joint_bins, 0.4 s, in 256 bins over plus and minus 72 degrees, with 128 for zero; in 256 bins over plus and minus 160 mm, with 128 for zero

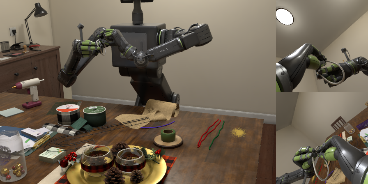R joints 36 31 -24 131 -136 46 -80, 454 -20 338, 11 99 0, 99 -11 10, 0, tips 15 39 126, 25 51 126, 6 52 126, -10 43 56, -22 42 51. L joints 106 41 -118 108 74 60 21, 426 -21 370, 10 -99 -3, 7 4 -100, 0, tips 15 -38 125, 24 -49 125, 6 -51 127, -9 -41 57, -21 -40 52. Torso joints 319. Camera 1802 731 580, -88 -37 -29, -38 93 -3

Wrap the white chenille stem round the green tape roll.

124 134 128 127 130 112 116 0 128 128 128 128 128 128 128 128 128 128 128 128 128 128 128 131 131 123 131 138 121 156 0 128 128 128 128 128 128 128 128 128 128 127 128 128 127 127 128
